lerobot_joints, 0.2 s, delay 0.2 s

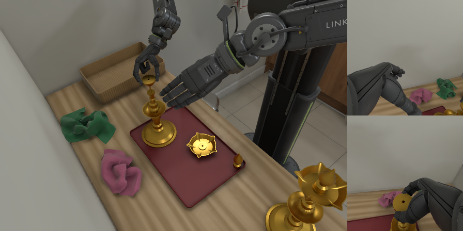R joints 76 65 -87 126 37 -56 117, 528 -177 1141, 26 56 -78, 88 -47 -4, 38, tips 13 13 104, 20 65 105, 5 63 105, -9 36 47, -18 35 43. L joints -43 140 48 106 99 -26 84, 573 79 1320, 5 -64 -77, -100 -9 1, 81, tips 13 10 103, 18 -89 104, 3 -90 105, -11 -90 102, -24 -88 86. Torso joints 879. Base. Camera 815 431 1696, -34 -57 -75, -80 59 -8
{"right_j1.pos": 76.1, "right_j2.pos": 65.4, "right_j3.pos": -86.9, "right_j4.pos": 125.6, "right_j5.pos": 36.9, "right_j6.pos": -55.9, "right_j7.pos": 117.4, "right_grip.pos": 47, "right_thumb_x.pos": 12.8, "right_thumb_y.pos": 13.1, "right_thumb_z.pos": 104.2, "right_index_x.pos": 20.1, "right_index_y.pos": 65.2, "right_index_z.pos": 105.5, "right_middle_x.pos": 5.4, "right_middle_y.pos": 62.6, "right_middle_z.pos": 105.0, "right_ring_x.pos": -8.6, "right_ring_y.pos": 35.8, "right_ring_z.pos": 46.7, "right_little_x.pos": -18.1, "right_little_y.pos": 34.7, "right_little_z.pos": 42.9, "left_j1.pos": -42.6, "left_j2.pos": 140.4, "left_j3.pos": 47.6, "left_j4.pos": 105.7, "left_j5.pos": 98.5, "left_j6.pos": -25.6, "left_j7.pos": 83.9, "left_grip.pos": 100, "left_thumb_x.pos": 12.7, "left_thumb_y.pos": 10.3, "left_thumb_z.pos": 103.3, "left_index_x.pos": 17.7, "left_index_y.pos": -89.0, "left_index_z.pos": 104.3, "left_middle_x.pos": 3.3, "left_middle_y.pos": -89.5, "left_middle_z.pos": 105.3, "left_ring_x.pos": -10.5, "left_ring_y.pos": -90.1, "left_ring_z.pos": 102.1, "left_little_x.pos": -23.6, "left_little_y.pos": -87.9, "left_little_z.pos": 85.7, "t1.pos": 879.4, "forward.pos": 0.0, "left.pos": 0.0, "turn_left.pos": 0.0}

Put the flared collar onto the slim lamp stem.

{"right_j1.pos": 75.6, "right_j2.pos": 65.3, "right_j3.pos": -87.0, "right_j4.pos": 125.5, "right_j5.pos": 36.2, "right_j6.pos": -55.7, "right_j7.pos": 117.8, "right_grip.pos": 29, "right_thumb_x.pos": 14.7, "right_thumb_y.pos": 31.4, "right_thumb_z.pos": 100.4, "right_index_x.pos": 18.8, "right_index_y.pos": 55.6, "right_index_z.pos": 104.1, "right_middle_x.pos": 4.5, "right_middle_y.pos": 52.7, "right_middle_z.pos": 102.3, "right_ring_x.pos": -8.9, "right_ring_y.pos": 35.3, "right_ring_z.pos": 47.1, "right_little_x.pos": -17.8, "right_little_y.pos": 34.6, "right_little_z.pos": 43.0, "left_j1.pos": -42.6, "left_j2.pos": 140.4, "left_j3.pos": 47.6, "left_j4.pos": 105.8, "left_j5.pos": 98.4, "left_j6.pos": -25.6, "left_j7.pos": 84.0, "left_grip.pos": 100, "left_thumb_x.pos": 12.6, "left_thumb_y.pos": 10.3, "left_thumb_z.pos": 103.3, "left_index_x.pos": 17.8, "left_index_y.pos": -89.0, "left_index_z.pos": 104.3, "left_middle_x.pos": 3.3, "left_middle_y.pos": -89.5, "left_middle_z.pos": 105.3, "left_ring_x.pos": -10.6, "left_ring_y.pos": -90.1, "left_ring_z.pos": 102.1, "left_little_x.pos": -23.7, "left_little_y.pos": -87.9, "left_little_z.pos": 85.8, "t1.pos": 879.5, "forward.pos": -0.1, "left.pos": 0.0, "turn_left.pos": 0.0}
